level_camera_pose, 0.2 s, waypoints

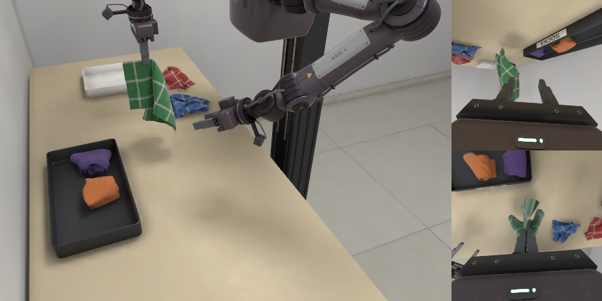R -241 477 1100, 0 100 0, -35 0 94, 2. L -61 578 915, -82 45 37, -47 -13 -88, 51. Base. Camera 803, 0 60 80, 100 0 0
R440619525500600500465500594002 L485645479418545537453487412051 B500500500

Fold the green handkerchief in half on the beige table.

R439612525500600500465500594003
